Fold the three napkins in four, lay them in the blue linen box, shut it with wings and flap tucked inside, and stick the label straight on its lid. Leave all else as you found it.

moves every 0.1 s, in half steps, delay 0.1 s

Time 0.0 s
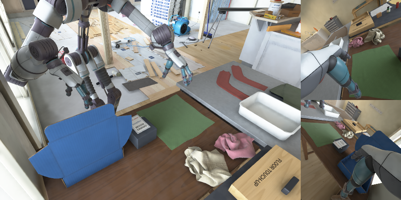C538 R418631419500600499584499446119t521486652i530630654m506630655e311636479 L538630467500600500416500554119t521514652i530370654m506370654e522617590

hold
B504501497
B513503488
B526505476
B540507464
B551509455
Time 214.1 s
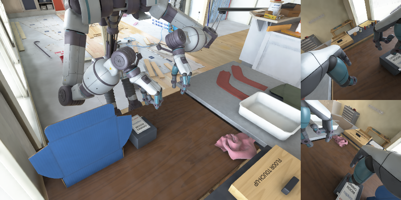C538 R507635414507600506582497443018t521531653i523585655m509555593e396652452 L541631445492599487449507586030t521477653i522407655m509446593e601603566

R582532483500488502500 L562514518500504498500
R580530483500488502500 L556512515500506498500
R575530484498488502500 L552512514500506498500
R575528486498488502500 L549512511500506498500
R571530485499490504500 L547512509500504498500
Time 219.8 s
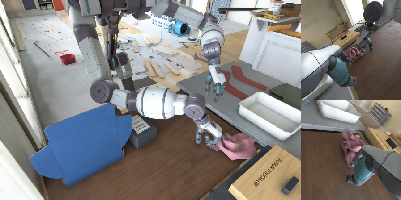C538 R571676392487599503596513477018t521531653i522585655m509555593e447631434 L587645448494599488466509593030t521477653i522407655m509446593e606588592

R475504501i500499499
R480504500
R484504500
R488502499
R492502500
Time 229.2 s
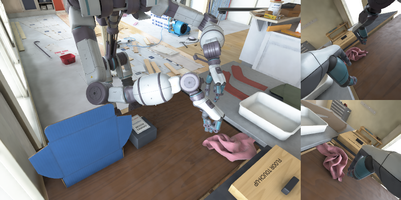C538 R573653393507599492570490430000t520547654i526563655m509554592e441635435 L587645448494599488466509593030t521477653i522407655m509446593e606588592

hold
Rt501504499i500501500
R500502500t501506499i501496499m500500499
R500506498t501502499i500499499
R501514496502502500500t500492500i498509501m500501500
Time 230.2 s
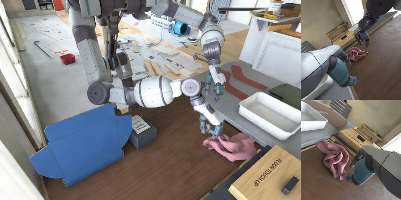C538 R573659392505600495569493428019t521531654i523586656m509554592e442635436 L587645448494599488466509593030t521477653i522407655m509446593e606588592

R502548492507502506500
R503546495505502505500
R503546497503502503500
R502540498
R500534500e497502503
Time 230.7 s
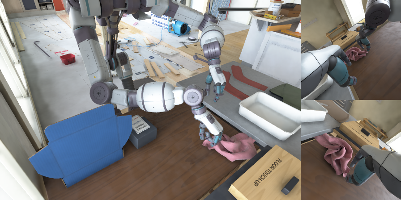C538 R574671390501600500568500427019t522530653i522586655m509554592e445636438 L587645448494599488466509593030t521477653i522407655m509446593e606588592

R500528500
R500522498t500501500
R500518500
Ri500499500
hold
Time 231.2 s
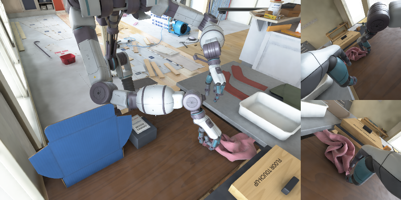C538 R574677390501600500568500427018t522531653i522585655m509554592e444637439 L587645448494599488466509593030t521477653i522407655m509446593e606588592

hold
hold
R500504500
R500506500
R500508500
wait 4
Rt499503500i500498500
Rt500506500i501495500
R500510502
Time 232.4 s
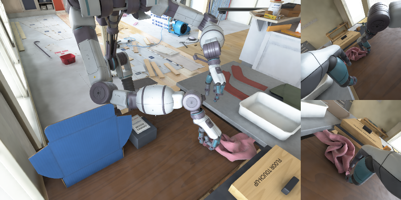C538 R574677390501600500568499427018t522531654i523585655m509554592e444637439 L587645448494599488466509593030t521477653i522407655m509446593e606588592

Rt500506500i501495500
R498510500t500506499i500495500
Rt500507499i500495500
R498508498t500506499i500495500
R498508500t500504500i501494500
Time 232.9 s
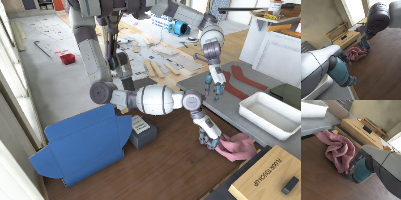C538 R574677390501600500568499427008t521538653i523579655m509554592e444637439 L587645448494599488466509593030t521477653i522407655m509446593e606588592

R498510502t500503500i501494500
R498510502t500503500i501493499
Rt500504500i501493499
Rt500504500i501493499
Rt500504500i501495500
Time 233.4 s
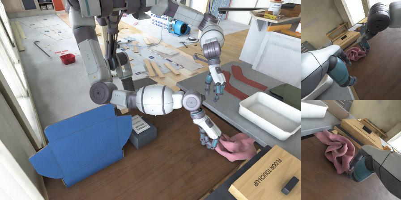C538 R574677390502600500568499427000t521544653i524572655m509554592e444637439 L587645448494599488466509593030t521477653i522407655m509446593e606588592

Rt500504500i501495500
Rt500504500i501495500
Rt500504500i501494499
Rt500504500i501493498
Rt500505500
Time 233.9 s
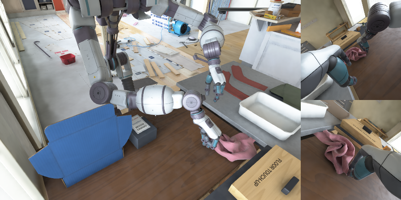C538 R574677390502600500568499427000t522549653i525567656m509554592e444637439 L587645448494599488466509593030t521477653i522407655m509446593e606588592

Rt500506500
Rt500504499i500496499
Rt501507497i501492498m500500498
Rt501510496i502488496m500499496
hold
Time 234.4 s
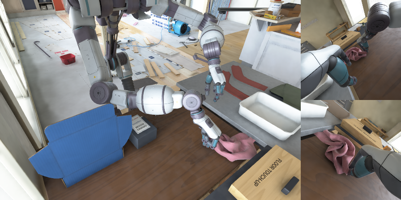C538 R574677391501600500568499427000t521551654i525566656m509554592e444637439 L587645448494599488466509593030t521477653i522407655m509446593e606588592

Rm500500496
R498510500m500500496
Rm500500496
Rm500500496
Rm500500496
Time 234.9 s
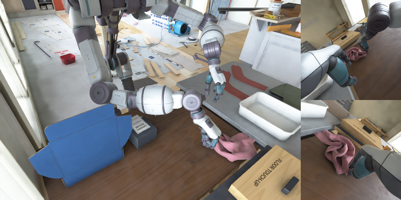C538 R574677390501600500568499427000t521551653i525566655m509553586e444637439 L587645448494599488466509593030t521477653i522407655m509446593e606588592

Rm500500496
Rm500501497
Rm500501498
Rm500502498
hold
hold
